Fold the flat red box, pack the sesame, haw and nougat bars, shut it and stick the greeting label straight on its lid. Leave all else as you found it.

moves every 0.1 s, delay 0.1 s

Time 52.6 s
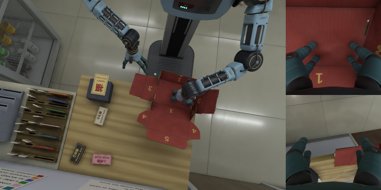C578 R485763351504594466595486474112t518434631i519566631m481566631r481434631e432678412 L551764301500600500596500472073t519543629i519454629m481458629r481544629e619708336

R496520515466504521500 Li500500501m500498500
R497519510468503519500 Li500501501
R496519498476502514500 Lt499500500
R495520485486501508500e508526479 Li500502501m500498501r500499500
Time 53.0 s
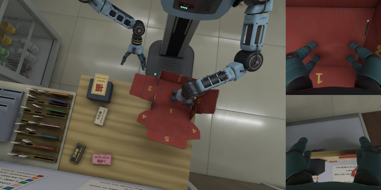C578 R483771356481571432596498472112t518434631i519566631m481566631r481434631e434688412 L551764301500600500596500472073t519543629i519454629m481458629r481544629e619708336

R493521473
R492518468498500502500 Li500503500
R495496474500499501500 Lt500499500
R499471483500496500500 Li500504500r500498500
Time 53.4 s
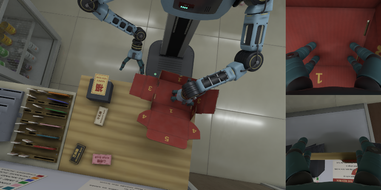C578 R480776347479567429596500472112t518434631i519566631m481566631r481434631e435692406 L551764301500600500596500473073t518544629i519455629m481458629r481544629e619708336

R504455487502489498500
R507453485504482496500
R513459480508477490500 Li500504500
R519463478512475484500 Li500505500
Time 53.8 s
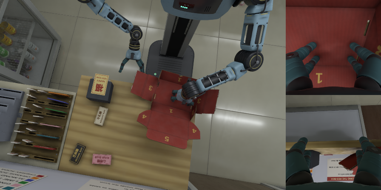C578 R482762342494571430599497488112t518434631i519566631m481566631r481434631e432680414 L551765301500600500596500473072t518544629i519455629m481457629r481544629e620708336

R527463475512476485500 Lt500499501m500497500
R534462473510479489500
R542466474510485495500 Li500504501
R548471477511491500500 Lt500498501
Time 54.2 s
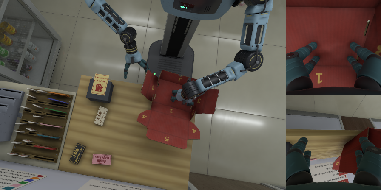C578 R493750334521579442598483512112t518434631i519566631m481564632r481434631e431676414 L551765301500600500596500472071t518544629i519457629m481458629r481543629e619708336

R552479480508495508500e509517433 Li500504501
R551485482504498513500m500503499
R537491487500499512500
Rm500504498
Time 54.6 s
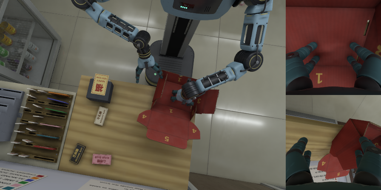C578 R507745328515585449598491515112t518434631i519566631m481564632r481434631e434680397 L551764301500600500596500472071t518544629i519457629m481458629r481542629e619707336

hold
Rm500505498 Lm500497500
R501500500m500505498 Li500505500
R498501501500501499500t501506501i500493501m500497499r500506500 Lr500501500
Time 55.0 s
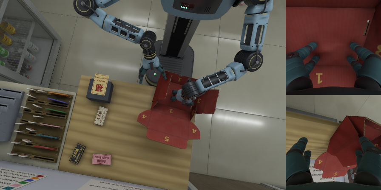C578 R510744327512585448599495515112t518434631i519566631m481565631r481434631e437682389 L551764301500600500596500472071t518544630i519457629m481457629r481542629e619707336

R481503507502501494500t501513501i500487501m500489500r500512500 Lt500497500
R462504514504503490500t500512500i500487500m500488500r500512500
R450494518510509493500t500511500i500489500m500488500r500511500
R451481518517515500500t500510499i500490499m500489499r500511499 Lm500498501
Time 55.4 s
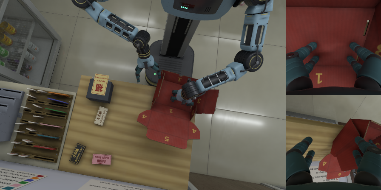C578 R502745330517585450598487513092t519446632i519554632m481555631r481445631e434680398 L551765301500600500596500472071t518543629i519456629m481456629r481542629e619707336

R462468512522519507500t500510498i500490498m500489498r500511498 Li500505501r500502501
R474462506523521509500t500506500i500490501m500491501r500510501
R490460496522522508500t500517499i500474498m500475498r500525498
R503463485520520506500t500501499i500498499m500498499r500502499 Lt501497500r500502500
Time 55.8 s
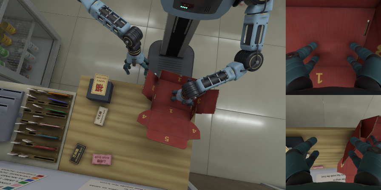C578 R488733335502596472599494484066t519458631i519540631m481541631r481460631e432674402 L551764301500600500596500472071t518543629i519457629m481456630r481542629e619707336

R518476470520514503500e521497430
R529491457521507499500e531500424
R536504449522503496500m500506499r500494499e541503423 Lm500498500r500502500
R539510446522501495500e549505428
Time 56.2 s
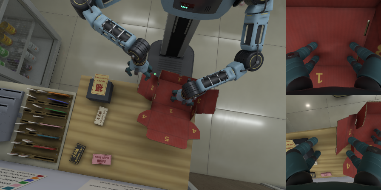C578 R494727325499600493596499472067t519458629i519541630m481541630r481459630e438673384 L551764301500600500596500472070t519543629i519457629m481457630r481543629e620707336

R539512447520500494500e555507435 Lt500497501
R536514451518499495500e558509445 Lr500502500
R529519463513500496500
R520525475508500497500 Lr500502500
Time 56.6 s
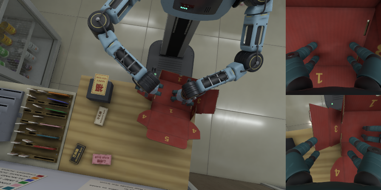C578 R507732308505598519596500471069t519457629i519542629m481543629r481457629e455675360 L551764301500600500596500472070t519543629i519457629m481456629r481543629e620708336

R511531486 Lm500499500r500501500
R506534493 Lt499498500r500499500
R504535496 Li500506500
R503533497
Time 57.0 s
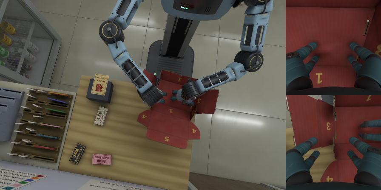C578 R511742303507597524596500471069t519457629i519542629m481543629r481457629e466680354 L551764301500600500596500472070t519542629i519456629m481456629r481544629e619708336

R502524498 Lt499499501
Lm500500501
Lm500501500
hold
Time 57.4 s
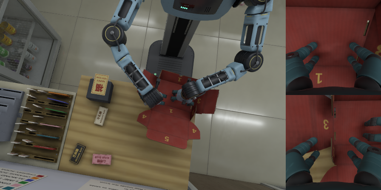C578 R511749302507597523596500471069t519457629i519542629m481543629r481457629e468684354 L551764301500600500596500473069t518543629i519457629m481456629r481543629e619708336

hold
Rm500491502r500509502
Rm500495503r500505503
Rm500486499r500514499
Rm500486499r500514499
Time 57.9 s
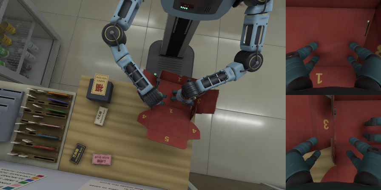C578 R511749302507597523596500471069t519457629i519542629m481539631r481461631e468684354 L551764301500600500596500473069t518543629i519458629m481456629r481543629e619708336

Rm500486498r500514498
Rm500486497r500514497 Lt500499500
Rm500487497r500513497 Li500504500
Rm500487496r500513496
